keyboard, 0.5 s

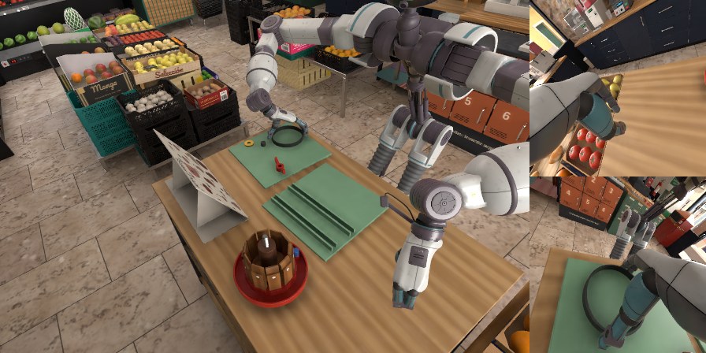R 18 922 1265, 1 100 0, 100 -1 8, 119, tips 22 -29 144, 30 141 147, 6 140 149. L 250 763 370, 0 100 0, 38 0 93, 12, tips 21 -35 153, 23 -81 155, 8 -54 92. Base. Camera 1806, -7 68 73, 99 10 0

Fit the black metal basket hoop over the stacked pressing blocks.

R> r13 s1 thumb -1 -1 0 index 1 0 1 L> x1
